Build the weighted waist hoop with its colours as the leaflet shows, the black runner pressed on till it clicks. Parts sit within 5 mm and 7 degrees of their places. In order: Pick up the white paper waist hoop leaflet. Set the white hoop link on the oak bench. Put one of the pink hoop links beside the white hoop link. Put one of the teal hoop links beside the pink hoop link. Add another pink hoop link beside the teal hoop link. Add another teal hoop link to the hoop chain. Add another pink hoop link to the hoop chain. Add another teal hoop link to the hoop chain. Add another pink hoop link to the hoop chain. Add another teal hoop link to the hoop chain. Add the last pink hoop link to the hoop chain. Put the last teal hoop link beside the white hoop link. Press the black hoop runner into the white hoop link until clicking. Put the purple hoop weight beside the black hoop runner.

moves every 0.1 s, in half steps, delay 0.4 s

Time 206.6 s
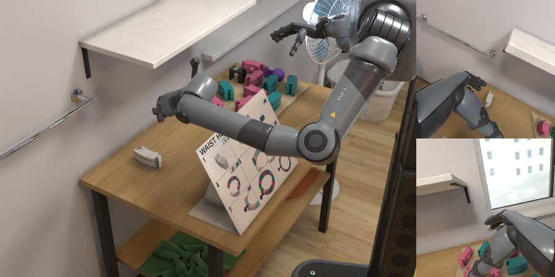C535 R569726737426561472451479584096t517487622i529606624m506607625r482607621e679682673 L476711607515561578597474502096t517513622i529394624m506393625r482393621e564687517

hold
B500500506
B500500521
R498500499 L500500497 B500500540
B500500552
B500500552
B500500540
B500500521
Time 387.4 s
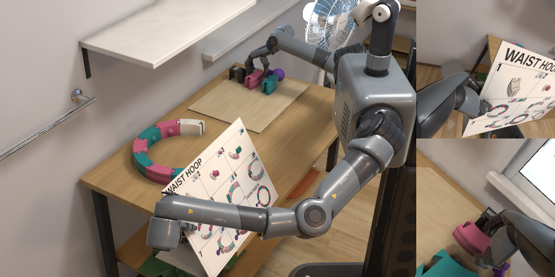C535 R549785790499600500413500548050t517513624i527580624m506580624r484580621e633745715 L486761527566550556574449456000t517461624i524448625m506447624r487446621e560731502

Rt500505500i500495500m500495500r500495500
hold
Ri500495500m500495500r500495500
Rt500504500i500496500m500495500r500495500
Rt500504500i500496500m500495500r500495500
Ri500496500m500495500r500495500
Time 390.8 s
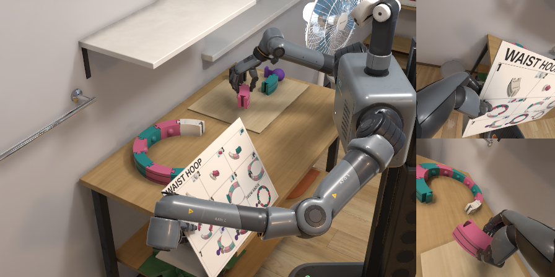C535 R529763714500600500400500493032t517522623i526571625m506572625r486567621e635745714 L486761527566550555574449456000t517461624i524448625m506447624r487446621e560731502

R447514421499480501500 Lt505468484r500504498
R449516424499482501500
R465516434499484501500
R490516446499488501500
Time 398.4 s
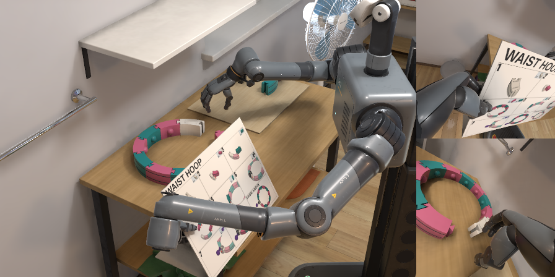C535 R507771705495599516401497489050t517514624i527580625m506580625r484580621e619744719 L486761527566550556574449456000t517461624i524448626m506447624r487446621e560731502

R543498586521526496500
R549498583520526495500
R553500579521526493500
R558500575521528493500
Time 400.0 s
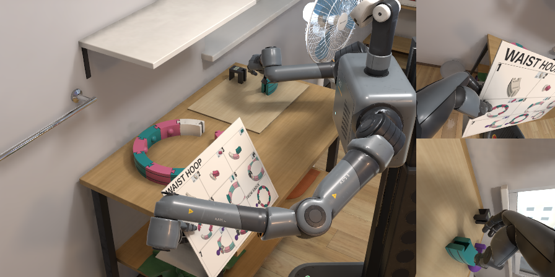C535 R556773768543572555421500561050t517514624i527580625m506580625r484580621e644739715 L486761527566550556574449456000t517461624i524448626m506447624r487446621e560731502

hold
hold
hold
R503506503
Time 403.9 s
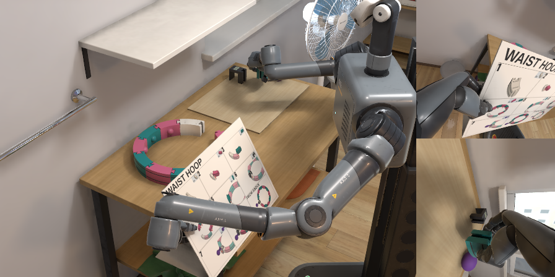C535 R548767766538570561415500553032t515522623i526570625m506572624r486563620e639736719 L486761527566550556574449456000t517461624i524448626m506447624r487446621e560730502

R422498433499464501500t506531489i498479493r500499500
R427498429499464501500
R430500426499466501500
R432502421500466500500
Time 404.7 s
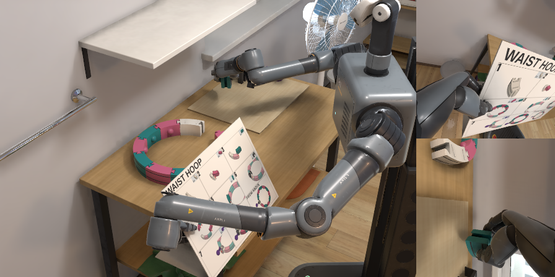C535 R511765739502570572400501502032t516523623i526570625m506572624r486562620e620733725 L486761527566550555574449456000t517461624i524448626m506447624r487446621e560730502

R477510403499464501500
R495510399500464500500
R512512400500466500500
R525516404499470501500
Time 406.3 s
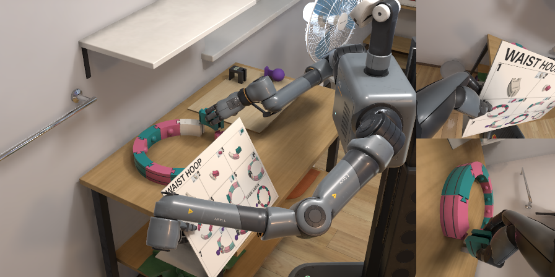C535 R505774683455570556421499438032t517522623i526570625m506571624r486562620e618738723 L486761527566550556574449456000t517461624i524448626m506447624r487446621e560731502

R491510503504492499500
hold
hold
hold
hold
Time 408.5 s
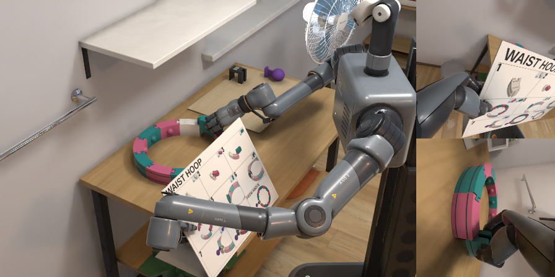C535 R504782683450568553426499432032t518522623i526570625m506571624r486562620e620741721 L486761527566550556574449456000t517461624i524448626m506447624r487446621e560731502

R500510500
R501512501
R501512501
R500512500
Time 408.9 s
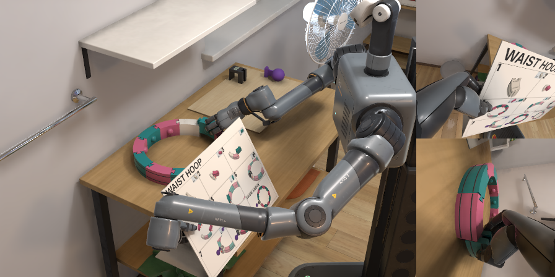C535 R504784683450568553426499432032t517522623i526570625m506571624r486562620e620742720 L486761527566550556574449456000t517461624i524448626m506447624r487446621e560731502

R500510500
R500510500
R500510500
R500510500
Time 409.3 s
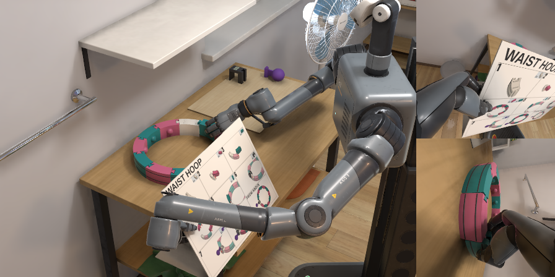C535 R504787683450568553426499432032t517522623i526570625m506571624r486562620e621743719 L486761527566550556574449456000t517461624i524448626m506447624r487446621e560731502

R500506500
hold
hold
R500500500
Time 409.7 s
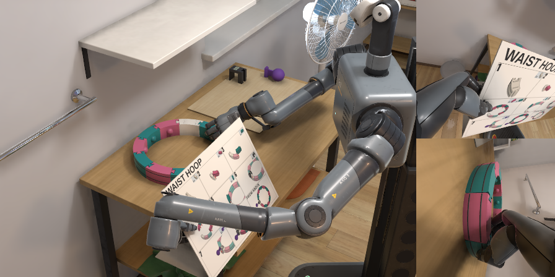C535 R504789683450568553426499432032t516522623i526570625m506571624r486562620e621745718 L486761527566550556574449456000t517461624i524448626m506447624r487446621e560731502

hold
hold
hold
R500500500
hold
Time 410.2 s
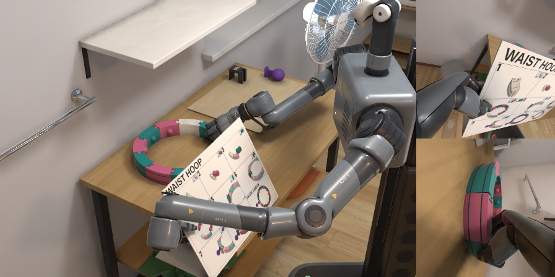C535 R504789683450568553426499432032t516522623i526570625m506571624r486562620e621745718 L486761527566550556574449456000t517461624i524448626m506447624r487446621e560731502

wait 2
Rt503523494i499485496m500493498
Rt501507499i500496499m500498499
Rt500499500i500501500m500501500r500501500
Rt500499500i500501500m500501500r500502500
Rt500499500i500502500m500502500r500503500
Rt500499500i500502500m500503500r500503500
Rt500494499i501506500m500506500r499509501
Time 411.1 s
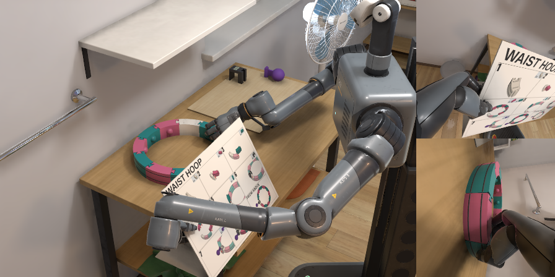C535 R504789683450568553426499432033t516521624i526571625m506571624r486562620e621745719 L486761527566550556574449456000t517461624i524448626m506447624r487446621e560731502

Rt500488500i501510500m500511501r499516501
Rt500486500i501514500m500516501r499515502
Rt500485500i502516500m500518500r498519501
Rm500512500r499516500
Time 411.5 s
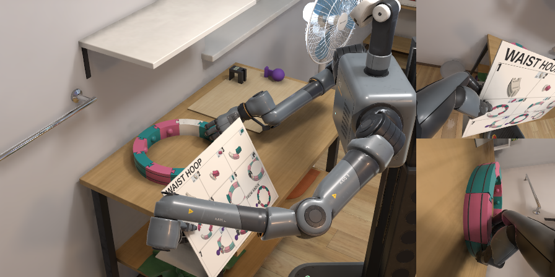C535 R504789683450568553426499432038t516519624i526573625m506574624r486565620e621745719 L486761527566550556574449456000t517461624i524448626m506447624r487446621e560731502

Rm500504500
hold
hold
R500496500
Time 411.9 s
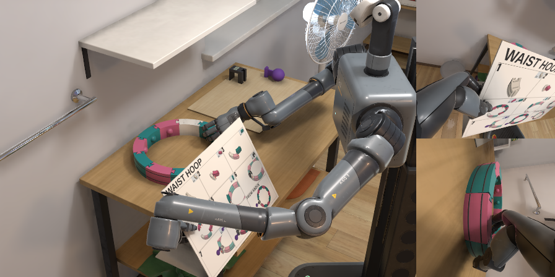C535 R504789683450568553427499432073t516502623i528591625m506593625r484587622e621745719 L486761527566550556574449456000t517461624i524448626m506447624r487446621e560731502

R501478501
R501458501
R498438504500502500500
R490428513500506500500
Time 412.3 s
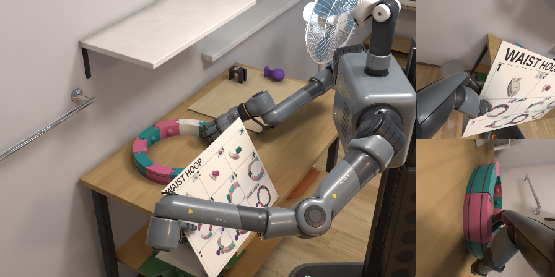C535 R504789683450568553426499432079t516499623i528594625m506595625r483594621e621744719 L486761527566550556574449456000t517461624i524448626m506447624r487446621e560731502

R468444536499514499500
R449466563499524499500
R447482581497532500500
R460492585496536498500
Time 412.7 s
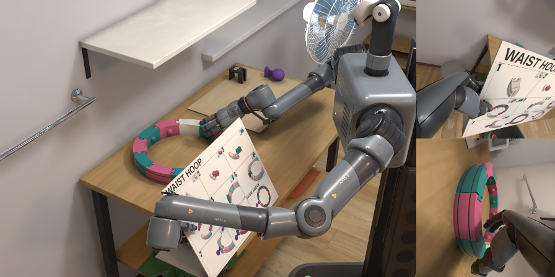C535 R504781683450568554426499433079t516499623i528594625m506595625r483594621e620740721 L486761527566550556574449456000t517461624i524448626m506447624r487446621e560731502

R488492583496536498500
R514490578497536500500
R529490577497536500500e517494503
R536490576499536499500
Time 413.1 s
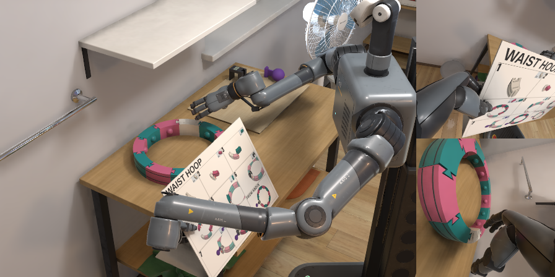C535 R494772698462570561414498449079t516499623i528594625m506595625r483594621e611738723 L486761527566550556574449456000t517461624i524448626m506447624r487446621e560731502

R542492576499536499500
R548494576497536500500
R553494576497536500500
R556494576496536498500
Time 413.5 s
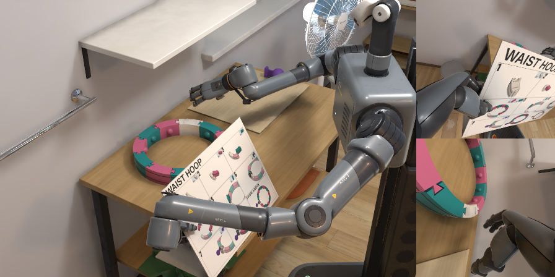C535 R496770714478572566404498471079t516499623i528594625m506595625r483594621e613738723 L486761527566550556574450456000t517461624i524448626m506447624r487446621e560731502

R555496580496536498500
R549498586497534500500
R538500594499532499500e510494502
R528500598497530500500e496492504
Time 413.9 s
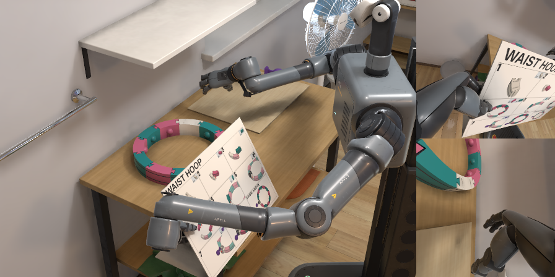C535 R507769731497573568400498498079t516499623i528594625m506595625r483594621e619737723 L486761527566550556574449456000t517461624i524448626m506447624r487446621e560731502

R523502600497528500500e494496503
R528504598497526500500e494496503
R533504598497524500500
R535508597497522500500
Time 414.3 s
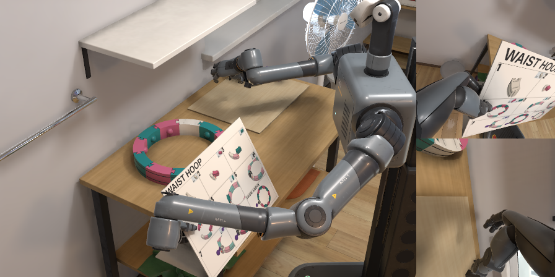C535 R519768752516576563404499526079t516499623i528594625m506595625r483594621e624737723 L486761527566550556574450456000t517461624i524448626m506447624r487446621e560731502

R529514597499518501500
R521518594497514503500
R507516579499510501500
R494514558500506500500
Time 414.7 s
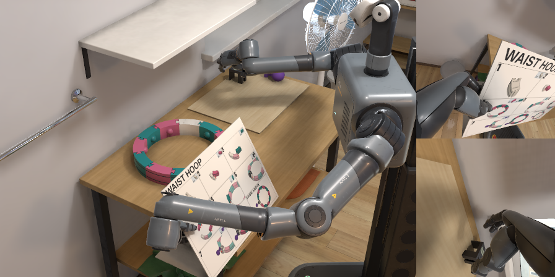C535 R526769774528578556411500545079t516499623i528594625m506595625r483594621e622736723 L486761527566550556574449456000t517461624i524448626m506447624r487446621e560731502

R492518535
R494520517501502501500
R494516508m500504499
hold
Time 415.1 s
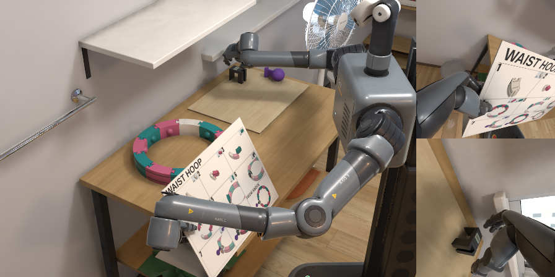C535 R529773793533579552416500554079t516499623i528594625m506595625r483594621e617736724 L486761527566550556574449456000t517461624i524448626m506447624r487446621e560731502

Rm500506499
hold
R494506503497500497500m500508499
Rm500508498
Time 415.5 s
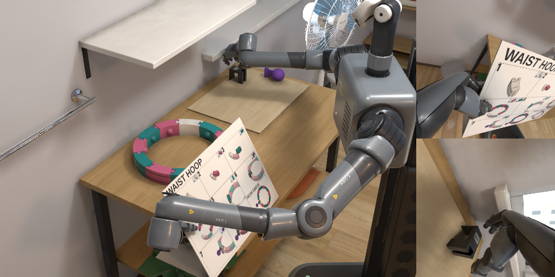C535 R529775796533579552416498555077t516499623i528594625m506591625r483594621e616737723 L486761526566550556575450456000t517461624i524448626m506447624r487446621e560731502

R493506504m500508498
Lt506468484r499503499
R494504503m500508498
R503504500m500508498
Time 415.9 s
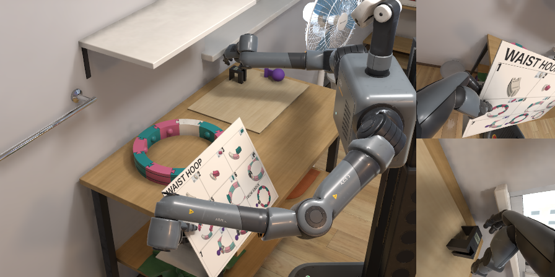C535 R529776796532579552416498554078t516499623i528594625m506592625r483594621e617737723 L486761527566550556574450456000t517461624i524448626m506447624r487446621e560731502

R510506499m500508498
R507510499497498497500e506494503
R500514500e497496503
R496518501m500500501
R494522503m500499501 L499500501
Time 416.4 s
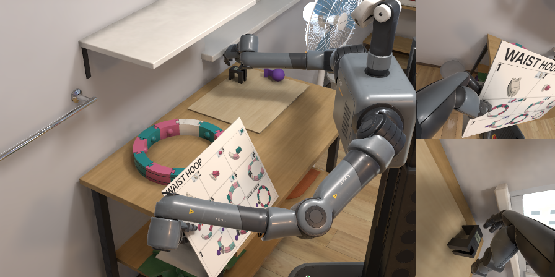C535 R530776796532579552416498554080t516499623i528594625m506597624r483594621e618737723 L486761527566550556574449456000t517461624i524448626m506447624r487446621e560731502

R494526503m500498501
R497524503m500496501
R500520500m500496501
R501516499
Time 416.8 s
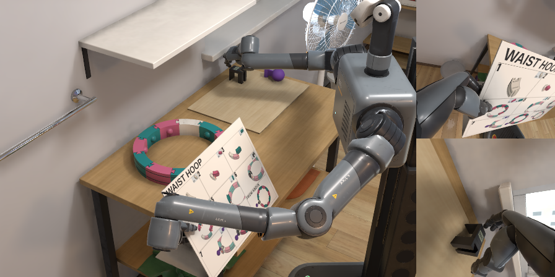C535 R530779796532579552416499553082t516499623i528594625m506600624r483594621e617738723 L486761526566550556575450456000t517461624i524448626m506447624r487446621e560731502

R500512500
R500510500m500499500
R499506499
L501498499
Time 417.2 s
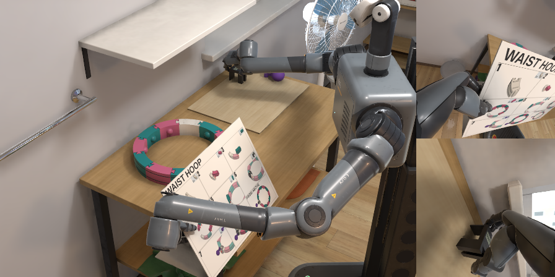C535 R530784797533579552416500554079t516499623i528594625m506596625r483594621e616739722 L486761527566550556574449456000t517461624i524448626m506447624r487446621e560731502

hold
hold
Rt501505501i500497500m500497500r500497500
Rt501507501i500496500m500495500r500495500
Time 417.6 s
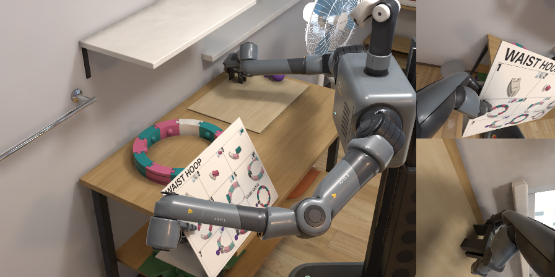C535 R529786796532579552416500554079t516499623i528594625m506595625r483594621e616740722 L486761527566550556574449456000t517461624i524448626m506447624r487446621e560731502

Ri500496500r500495500
Rt500504500i500496500m500495500r500495500
Ri500496500m500495500r500495500
Rt500502500i500495500m500495500r500495500
Rt500503500i500495500m500495500r500495500
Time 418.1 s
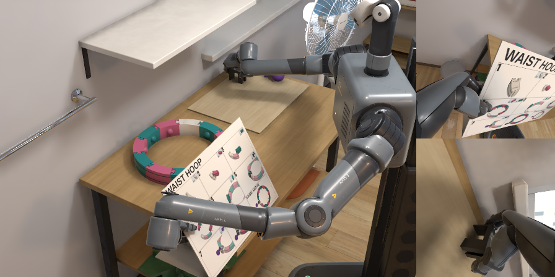C535 R530786796533579552416500554071t517504624i528591625m506591625r483591621e616740722 L486761527566550556574449456000t517461624i524448626m506447624r487446621e560731502

Rt500498500i500495500m500499500r500495500
Rt500506500i500497500m500498499
Rt501521499i499491500m500495499
Rt502534495i499485498m500491498
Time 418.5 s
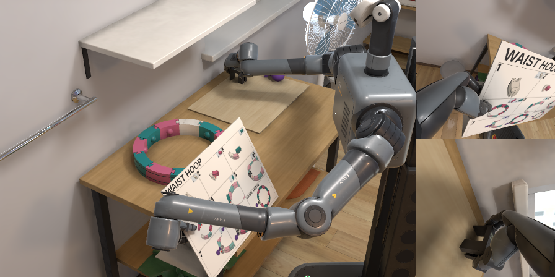C535 R530786796533579552416500554063t517506624i527586625m506586625r484585621e616740722 L486761527566550556574449456000t517461624i524448626m506447624r487446621e560731502

Rt502534494i499482498m500490498
R503496497t503534493i498479497m500487498r500498500
R511486492m500486498
R520474486r500498500
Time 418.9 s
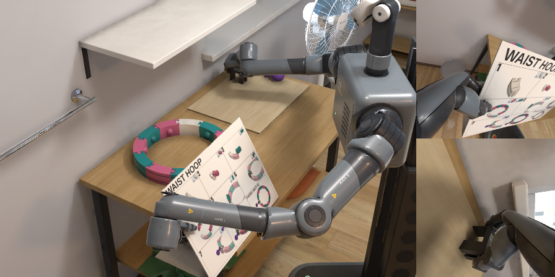C535 R530786796533579552416500554060t517508624i527585625m506585624r484581621e616740722 L486761527566550556574449456000t517461624i524448626m506447624r487446621e560731502

R527464479t504533494
R526454469497498500500
R504440455490490504500
R477432439486484508500e521476508
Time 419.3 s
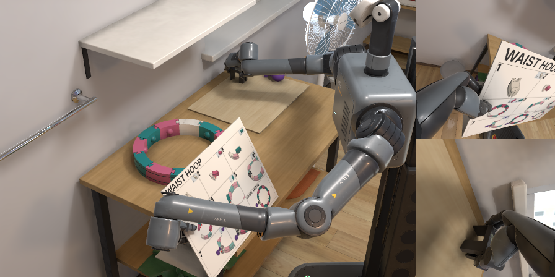C535 R531784795532579552416500554059t516510624i527585625m506586624r485579621e619739722 L486761527566550556574449456000t517461624i524448626m506447624r487446621e560731502

R456446425483476508500
R442466422484470507500
R432478424484468507500
R427482429484466504500
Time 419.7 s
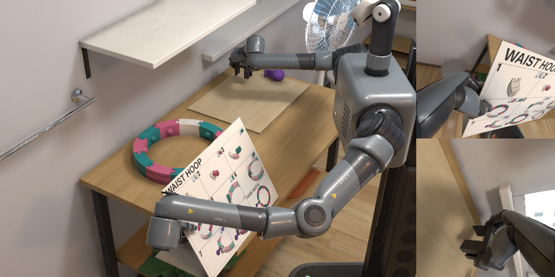C535 R534775789529581550414500551059t516509624i527585625m506585624r485578621e626736723 L486761527566550556574449456000t517461624i524448626m506447624r487446621e560731502

R424486440489464503500
R423488449491462503500t505533494
R430490453491462503500
R437492455493462501500
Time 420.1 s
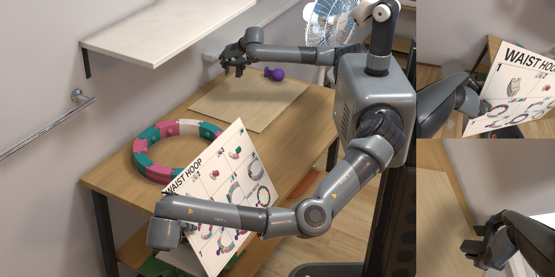C535 R520766770513589544404500528059t516509624i527585625m506585624r485578621e623733724 L486761527566550556574449456000t517461624i524448626m506447624r487446621e560731502

R446494452496462501500
R454496449497462500500
R462498445499462501500
R467496443500462503500
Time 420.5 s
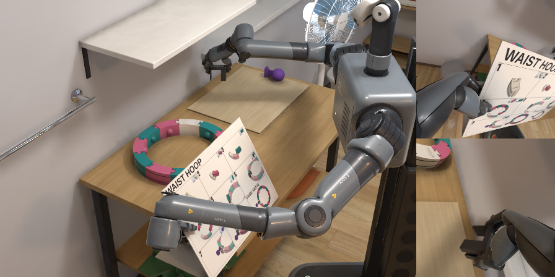C535 R504764758500592540400500501059t517509624i527585625m506585624r485578621e614730726 L486761527566550556574449456000t517461624i524448626m506447624r487446621e560731502

R472500441501462501500
R474500441504464502500
R477502441503464503500
R481502443503462503500
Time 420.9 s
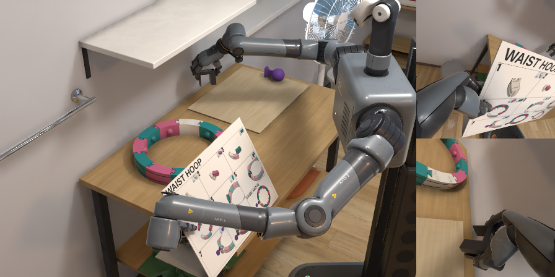C535 R494763747489592538404500472059t517509624i527585625m506585624r485578621e609729727 L486761527566550555574449456000t517461624i524448626m506447624r487446621e560731502

R483502444504462504500
R486504445506464506500
R487504446506464506500
R488506447506464506500
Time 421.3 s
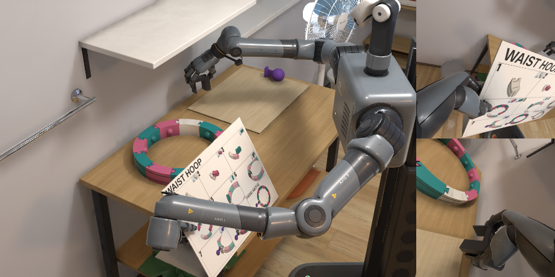C535 R488764734477591535416500446059t517509624i527585625m506585624r485578621e606729727 L486761527566550556574449456000t517461624i524448626m506447624r487446621e560731502

R490506449504464507500
R491506450504464507500
R495508452505464509500
R495510452504464510500
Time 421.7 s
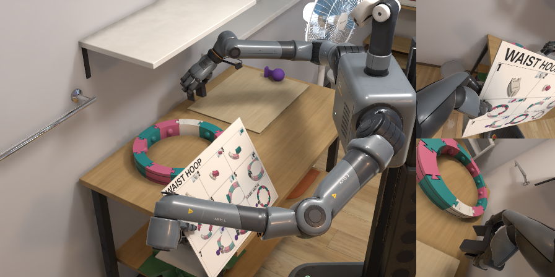C535 R484765721464588531434500425059t517509624i527585625m506585624r485578621e603730726 L486761527566550556574449456000t517461624i524448626m506447624r487446621e560731502

R497514456504464510500
R498514460504468510500
R499514467503476509500
R499512476500482506500
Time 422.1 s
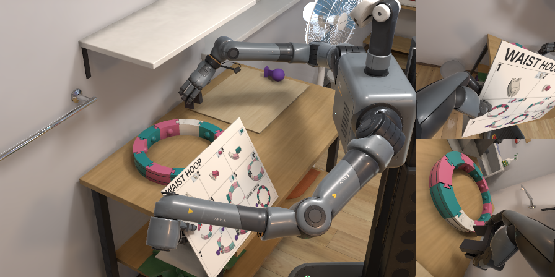C535 R482766710451584523457500410059t517509624i527585625m506585624r485578621e601732725 L486761527566550556574449456000t517461624i524448626m506447624r487446621e560731502

R500516483498486504500
R500516489500490503500
R502510496
hold
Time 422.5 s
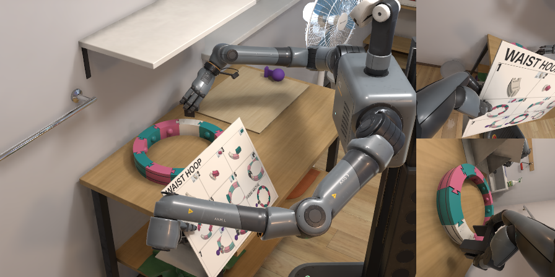C535 R481769702442580513478500402059t517509624i527585625m506585624r485578621e600735723 L486761527566550556574449456000t517461624i524448626m506447624r487446621e560731502

hold
hold
hold
R500500500
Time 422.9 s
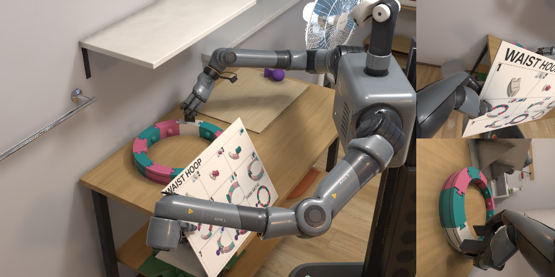C535 R481772699440579510484500401059t517509624i527585625m506585624r485578621e599737722 L486761527566550556574449456000t517461624i524448626m506447624r487446621e560731502

R496502501
R493504501
R496506501
R500508500
R500510500
R500510500
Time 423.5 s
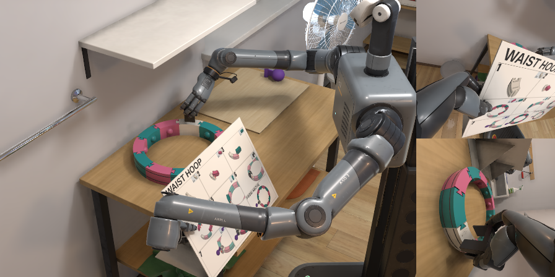C535 R480772699440579510484500401059t517509624i527585625m506585624r485578621e598737722 L486761527566550556574449456000t517461624i524448626m506447624r487446621e560731502

R500510500
R501512499
R503510500
R501510501
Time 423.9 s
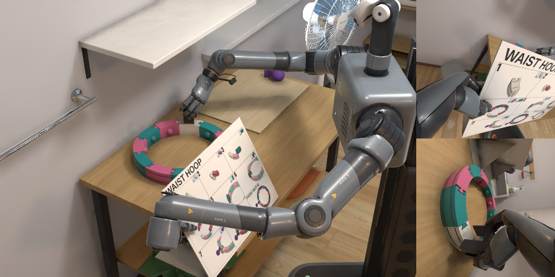C535 R480774699440579510484500401059t517509624i527585625m506585624r485578621e598738721 L486761527566550556574449456000t517461624i524448626m506447624r487446621e560731502

R500510500
R500510500
R500510500
R500510500
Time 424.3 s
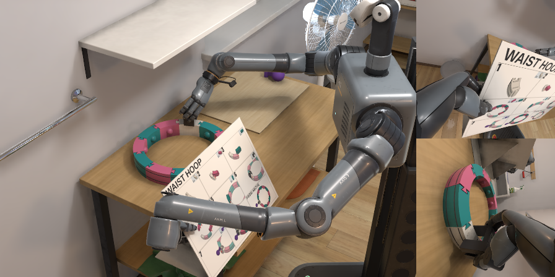C535 R480777700440579510484500401059t517509624i527585625m506585624r485578621e598739721 L486761527566550556574449456000t517461624i524448626m506447624r487446621e560731502

R500510500
R501510501
R501510501
R501510499
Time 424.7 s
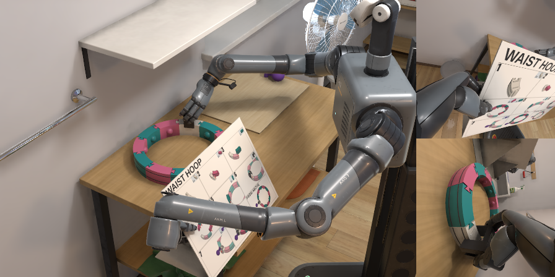C535 R480780699440579510484500401059t517509624i527585625m506585624r485578621e598740720 L486761527566550556574449456000t517461624i524448626m506447624r487446621e560731502

R501510499
R500510500
R500510500
R500510500
